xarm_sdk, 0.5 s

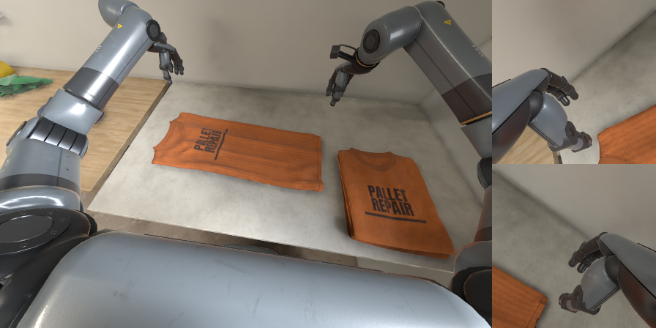R 650 -218 194, -14 2 -99, 99 -9 -14, 47, tips 16 15 123, 26 78 125, 6 79 125, -15 78 121. L 694 366 199, -7 0 -100, -100 7 7, 61, tips 17 -8 124, 27 -86 125, 6 -86 125, -16 -86 121. Base. Head 8 58. Camera 119 9 549, 53 7 -85, 14 -99 0
right.set_servo_cartesian([650.0, -217.6, 194.4, -172.1, -0.5, 84.5])
right.set_gripper_position(416)
right.move_thumb(16.4, 15.1, 123.1)
right.move_index(26.4, 78.2, 125.0)
right.move_middle(5.6, 78.9, 124.9)
right.move_ring(-15.4, 78.3, 120.9)
left.set_servo_cartesian([693.7, 365.9, 198.5, 176.2, -0.3, -93.7])
left.set_gripper_position(542)
left.move_thumb(17.2, -8.1, 123.8)
left.move_index(27.1, -85.7, 124.9)
left.move_middle(5.6, -86.0, 125.1)
left.move_ring(-16.1, -86.3, 120.8)
base.move(0.0, 0.0, 0.0)
head.move(7.9, 57.9)

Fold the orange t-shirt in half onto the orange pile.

right.set_servo_cartesian([650.3, -217.6, 194.1, -172.1, -0.5, 84.5])
right.set_gripper_position(414)
right.move_thumb(16.3, 15.2, 123.1)
right.move_index(26.6, 78.6, 124.9)
right.move_middle(5.6, 79.2, 125.0)
right.move_ring(-15.6, 77.8, 121.0)
left.set_servo_cartesian([642.5, 339.5, 194.2, 178.2, 0.0, -84.9])
left.set_gripper_position(678)
left.move_thumb(17.2, -0.1, 123.6)
left.move_index(27.5, -93.1, 124.8)
left.move_middle(5.6, -93.4, 125.0)
left.move_ring(-16.5, -92.8, 120.6)
